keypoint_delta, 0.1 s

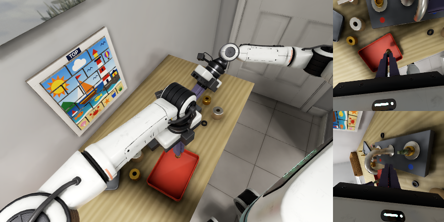R 34 573 430, -63 63 -46, 59 77 24, 3. L 6 556 246, 0 100 0, 76 0 65, 6. Base. Camera 660, -5 81 59, 100 6 0

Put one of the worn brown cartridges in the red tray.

R500501500497496499503503501 L499506497495500497505500505 B500500500
